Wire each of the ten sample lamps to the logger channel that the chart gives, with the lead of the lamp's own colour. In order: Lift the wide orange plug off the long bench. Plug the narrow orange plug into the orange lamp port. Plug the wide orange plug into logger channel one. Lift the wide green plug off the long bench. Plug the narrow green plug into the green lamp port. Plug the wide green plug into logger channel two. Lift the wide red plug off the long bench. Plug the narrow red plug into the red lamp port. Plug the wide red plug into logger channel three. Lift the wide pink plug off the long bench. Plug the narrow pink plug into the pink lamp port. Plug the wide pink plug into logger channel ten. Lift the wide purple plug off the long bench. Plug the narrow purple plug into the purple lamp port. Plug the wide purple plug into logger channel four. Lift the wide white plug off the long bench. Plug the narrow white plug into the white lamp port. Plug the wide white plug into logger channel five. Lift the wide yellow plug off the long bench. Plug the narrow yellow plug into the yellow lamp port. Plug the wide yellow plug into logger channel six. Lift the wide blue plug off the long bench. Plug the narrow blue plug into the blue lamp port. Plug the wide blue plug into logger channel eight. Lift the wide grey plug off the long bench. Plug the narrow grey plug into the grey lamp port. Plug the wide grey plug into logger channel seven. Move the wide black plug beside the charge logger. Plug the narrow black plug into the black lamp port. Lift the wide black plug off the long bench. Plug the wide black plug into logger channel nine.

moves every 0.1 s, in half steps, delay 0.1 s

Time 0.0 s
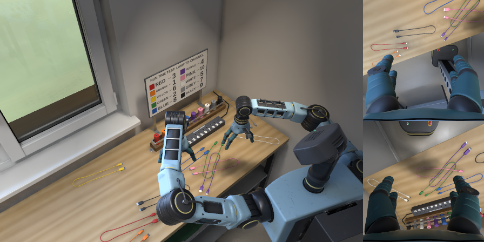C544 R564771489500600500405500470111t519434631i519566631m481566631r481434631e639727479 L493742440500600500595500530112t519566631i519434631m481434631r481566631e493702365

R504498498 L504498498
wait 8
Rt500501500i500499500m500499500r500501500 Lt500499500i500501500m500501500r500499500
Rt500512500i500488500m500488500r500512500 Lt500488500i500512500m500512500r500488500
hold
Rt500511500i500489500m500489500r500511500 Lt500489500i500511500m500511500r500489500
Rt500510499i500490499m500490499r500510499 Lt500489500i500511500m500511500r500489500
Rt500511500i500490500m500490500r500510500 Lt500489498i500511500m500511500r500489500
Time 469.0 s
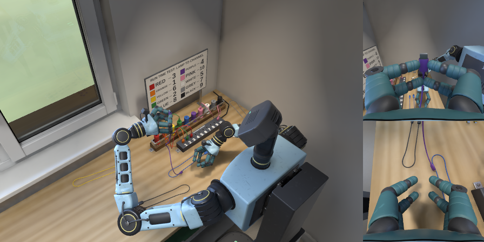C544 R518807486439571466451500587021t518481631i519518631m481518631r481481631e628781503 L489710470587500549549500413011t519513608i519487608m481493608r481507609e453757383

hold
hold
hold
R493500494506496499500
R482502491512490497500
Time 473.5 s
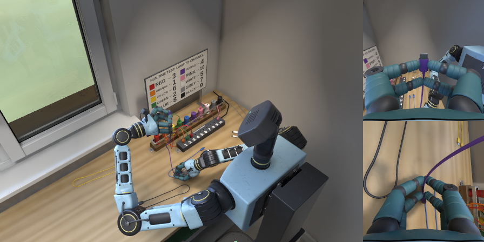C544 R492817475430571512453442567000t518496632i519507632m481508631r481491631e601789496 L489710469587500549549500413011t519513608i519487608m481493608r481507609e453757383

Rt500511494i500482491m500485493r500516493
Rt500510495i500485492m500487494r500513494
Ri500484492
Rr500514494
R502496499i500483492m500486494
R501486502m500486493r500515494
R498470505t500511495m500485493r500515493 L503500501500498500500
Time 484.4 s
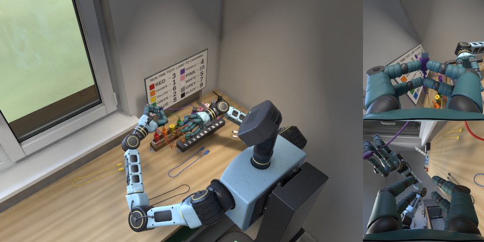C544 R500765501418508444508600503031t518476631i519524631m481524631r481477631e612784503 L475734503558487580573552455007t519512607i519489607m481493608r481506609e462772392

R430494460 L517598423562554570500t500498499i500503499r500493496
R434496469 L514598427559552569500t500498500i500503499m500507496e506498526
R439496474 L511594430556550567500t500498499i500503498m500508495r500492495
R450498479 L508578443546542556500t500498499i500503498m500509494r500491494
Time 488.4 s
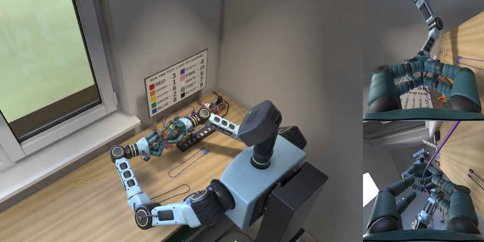C544 R481763492421497438508599485031t518476631i519524631m481523631r481477631e593785499 L478762483593503538504598482000t519507607i519495605m481494611r481506611e466776397

hold
R505496497508506503500t500505500i500495500m500496500r500505500
R512494497520514504500
R519492493538528506500i500495500m500496500
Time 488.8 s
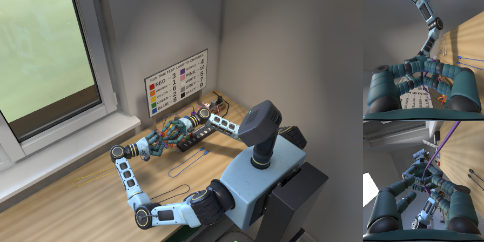C544 R481763492421497439507599485030t518477631i519523631m481523631r481477631e594785499 L478762483593503538504598482000t519507607i519495605m481494611r481506611e466776397

R527488492555540509500t500505500i500495500m500496500r500505500
R532486487566548513500i500496500m500496500
R530484484567548515500t500501500i500498500m500499500r500502500
R518484483554538512500t500505498i500492497m500492497r500508497
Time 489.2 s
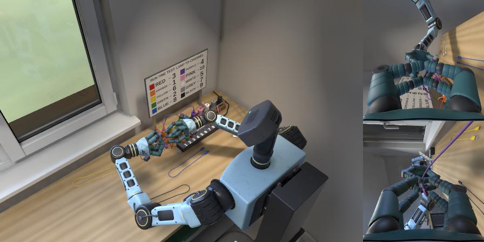C544 R483763491411508455504599510017t518484631i519517631m481518631r481483631e603785502 L478762483593503538504598482000t519507607i519495605m481494611r481506611e466776397

R501488484537526509500t500502499i500497499m500497499r500503499
R487494486520514506500t500507498i500490497m500491497r500509497
R477498489t500509497i500487495m500487495r500513495
R478500491t500497501i500503501m500504501r500497501
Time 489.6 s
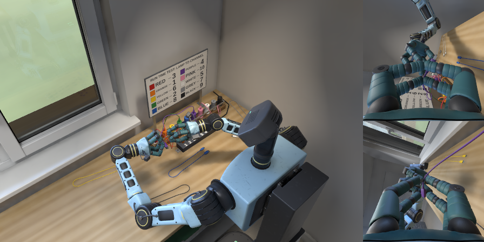C544 R484761489404512474503594533009t518487630i519512629m481513629r481488629e607785503 L478762483593503538503598482000t519507607i519495605m481494611r481506611e466776397

R484500494m500506503r500493503
Rt500493503i500510504
hold
R501500497
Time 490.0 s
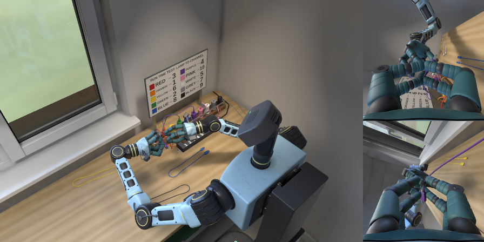C544 R481761488404512475502594535012t518485631i519513630m481514630r481487630e604785502 L478762483593503538504598482000t519507607i519495605m481494611r481506611e466776397

Ri500501500
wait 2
R499498498
R496498497
R489500496
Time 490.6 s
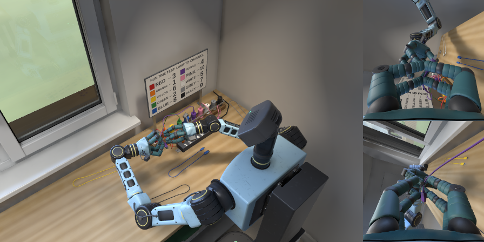C544 R481761488404512475502594535015t518484631i519515631m481515631r481485631e604785502 L478762483593503538504598482000t519507607i519495605m481494611r481506611e466776397

R484500494
R481500493
R483500492
R488500494
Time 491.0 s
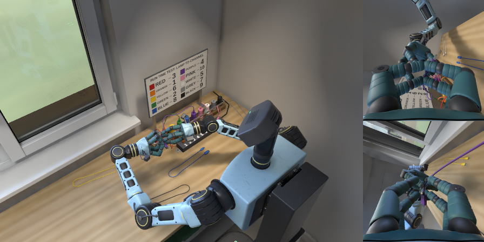C544 R478761488404512475502594534015t518484631i519515631m481515631r481485631e602785501 L478762483593503538504598482000t519507607i519495605m481494611r481506611e466776397

R491500495
R496500497
hold
hold
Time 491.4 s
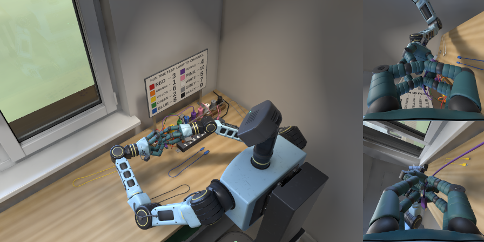C544 R476762487404512475502594535015t518484631i519515631m481515631r481485631e600785501 L478762483593503538504598482000t519507607i519495605m481494611r481506611e466776397

Rt500506500i500496500m500495500r500505500
hold
Rt500506500i500496500r500505500
Rt500506500i500495500m500494500r500505500
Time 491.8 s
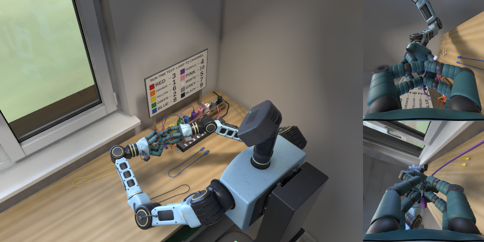C544 R476762487404512475503594535007t518489631i519513631m481514631r481488631e600785501 L478762483593503538503598482000t519507607i519495605m481494611r481505611e466776397

Rt500506500i500495500m500494500r500505500
Rt500506500i500495500m500493499r500505500
Rt500506500i500495500m500492499r500501500
Rt500505499i500495500m500491498
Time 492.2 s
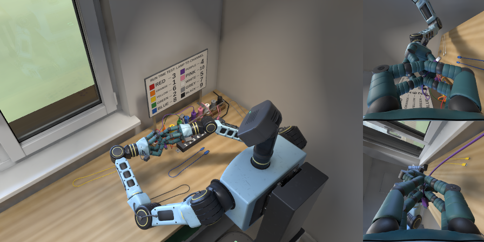C544 R477762487404512475503594535000t518495632i519509631m481512633r481492632e600785501 L478762482593504538503598482000t519507607i519495605m481494611r481505611e465776397

Ri500494499m500496498r500500499
Rt500504499i500492499m500497498
hold
Rt500504498i500494497m500495498r500504498
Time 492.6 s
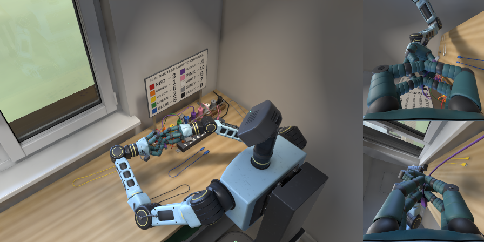C544 R477762487404512475503594535000t518496633i519508633m481511632r481490632e600785501 L478762483593504538503598482000t519507607i519495605m481494611r481505611e465776397

Rt500508496i500489495m500489496r500509497
Rt500511494i500485492m500484494r500514494
Rt500512494i500483491m500482492r500515493
Rm500484493
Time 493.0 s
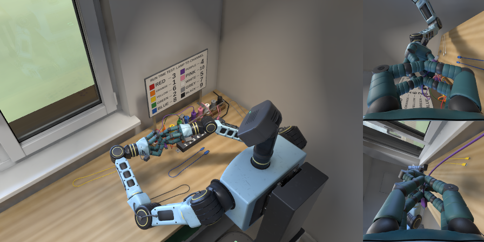C544 R477762487404512475503594535000t518497632i519508633m481509632r481492631e600785501 L478762483593504538503598482000t519507607i519495605m481494611r481505611e465776397

hold
Ri500483492
hold
hold
hold
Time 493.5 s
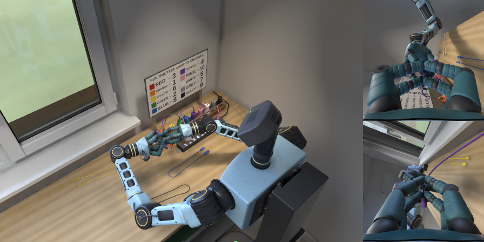C544 R477762487404512475503594535000t518497632i519508632m481509632r481493631e600785501 L478762483593504538503598482000t519507607i519495605m481494611r481505611e465776397

hold
hold
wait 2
Rr500514494
hold
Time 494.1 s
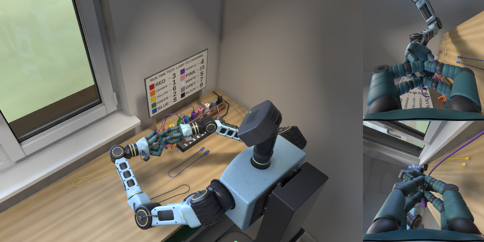C544 R477762487404512475503594535000t518497632i519508632m481509632r481493631e600785501 L478762483593504538503598482000t519507607i519495605m481494611r481505611e465776397

Rm500484493
hold
hold
hold
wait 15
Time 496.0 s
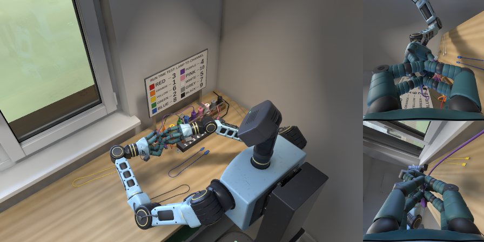C544 R477762487404512475503594535000t518497632i519508632m481509632r481493631e600785501 L478762483593504538503598482000t519507607i519495605m481494611r481505610e465776397

hold
Lt500499499i500502499m500510491r500491492
Lt500506501i500494501m500499495r500502496
Lt500511502i500487503m500489497r500512498
Lt500512502i500486503m500487498r500514499
Lt500511502m500486500r500515501
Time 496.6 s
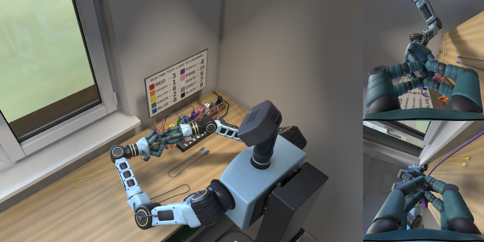C544 R476762487404512475503594535000t518497632i519508632m481509632r481493631e600785501 L478762483593504538503598482009t519513607i519488607m481490608r481509607e465776397

Lt500508502m500493501r500514502
Lt500506502r500513503
Lr500512503
Lr500512504
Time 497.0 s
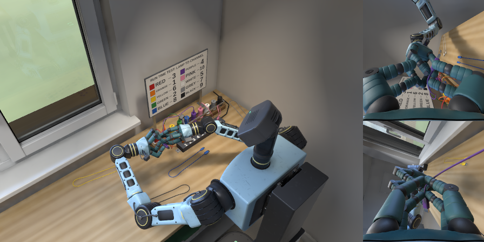C544 R476762487404512474503594535000t518497632i519508632m481511633r481496630e600785501 L478761483593504537503598483025t519522609i519481609m481480609r481517606e465775397

Lt500501501
Rr500509495 Lr500512505
Rt500508497i500488495m500486494r500503498 Lt500499501
Lt500499500r500512506
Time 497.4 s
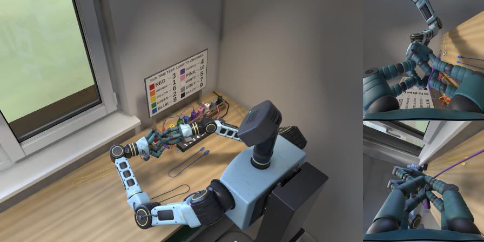C544 R476762487404513474503594535000t518497632i519508632m481512633r481499628e600785501 L478761483593504537503598483026t519523610i519481609m481480609r481518606e465775397

Lt500498500
Rt500508496 Lr500512507
Rm500485494 Lt500498500r500512507
Lr500513507
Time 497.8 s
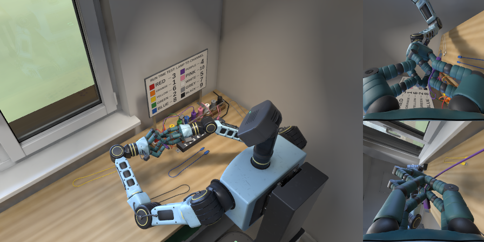C544 R477762487404513474503594535000t518497632i519508633m481513633r481499628e600785501 L478761483593504538503599483024t519521610i519481609m481480609r481519607e465775397

hold
L503504496
Rt500509496i500486494m500484493r500503499 L495504494r500513507
Rt500510495i500485493m500482492r500504498 L481504487t500500499
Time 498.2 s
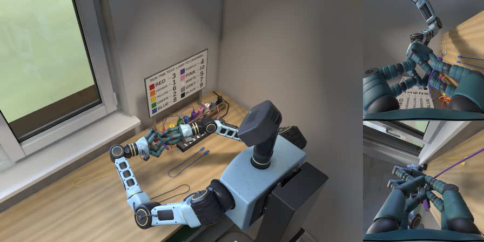C544 R477763487404513474503594535000t518497632i519508633m481513633r481500628e600785501 L478761483593504538503599483023t519519610i519481609m481480609r481519608e465775397

Ri500483492m500481492r500505498 L464502480
Rt500511495m500480491r500505498 L452506469504498498500
Rt500511494r500504498 L448510460514496496500r500511502
R504500498498498505500 L470516455531494490500r500496497
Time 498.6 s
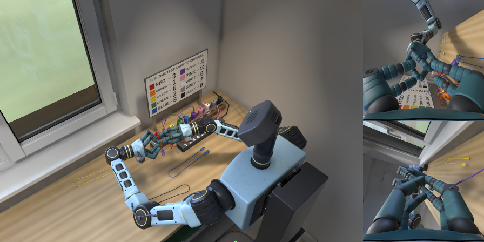C544 R476762487404512475502594535000t518497632i519508633m481510633r481500628e600785501 L472762480593503538504599484023t519519609i519481609m481480609r481529614e464774397

R506502495494494512500 L495528447550492485500r500490495
R510506489487486524500 L518540440568488481500r500490495
R514508482476476538500t500500499i500494498m500494498r500495503e513530467 L532546436580486478500
R516510482468470550500t500498499i500496498m500496498r500493503e495556418 L540542444578486478500
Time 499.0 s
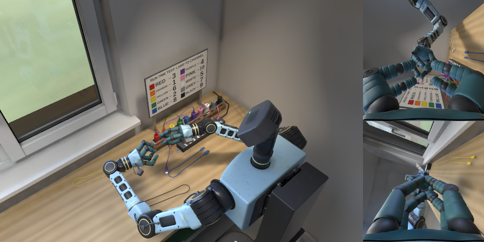C544 R477762486405504470494595531000t518498632i519508633m481510633r481500628e601786500 L470766472590485541512599511023t519519609i519480609m481480609r481522610e468780391

R516510483464468559500r500494502 L544530457568488479500
R517506485464470559500t500502498i500494497m500495497r500500499 L549514477549492486500r500499500
R516502486471478551500t500504498i500493497m500494497r500504498 L551498496
R514500491480486536500m500495498 L547488506e523516498
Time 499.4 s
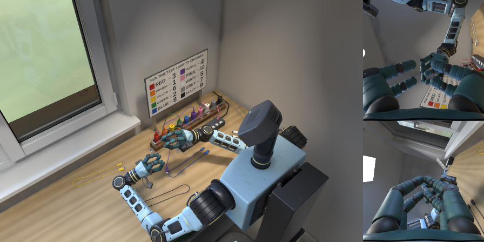C544 R479763483415472456464593511000t518494631i519507632m481507631r481493630e599795487 L477770465584462537520587545023t519519609i519480609m481480609r481520609e479791387

R508498494488492521500 L538484511e511508499
Rt500503498 L527488510502502499500e504504500
R504498498i500494497 L516492506
hold
